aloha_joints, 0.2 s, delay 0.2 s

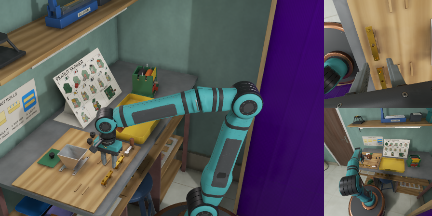R joints -95 -16 121 -1 75 114, 26 420 83, 1 0 -100, 32 95 0, 36. Base. Camera -1182 163 1146, 84 3 -54, 5 -100 2
[-1.659, -0.280, 2.110, -0.012, 1.313, 1.992, 0.33, 0.000, 0.000, 0.000]

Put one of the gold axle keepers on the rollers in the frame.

[-1.725, -0.259, 2.117, 0.000, 1.282, 2.056, 0.33, 0.000, 0.000, 0.000]
